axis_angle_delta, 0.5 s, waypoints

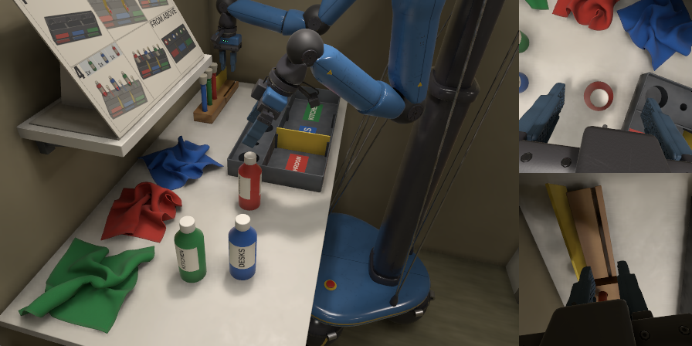R 608 -250 124, 0 0 -100, -100 0 0, 30. L 358 336 234, 46 8 -88, 17 -99 0, 94. Base. Camera 164 1080 704, 18 -77 -62, -97 -25 3

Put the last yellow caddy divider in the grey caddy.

right position: 4.5 -2.8 -3.4; rotation: -0.03 -0.90 0.43 0.1; gripper: 2.7
left position: 0.0 0.0 0.0
base: 0.0 0.0 0.0
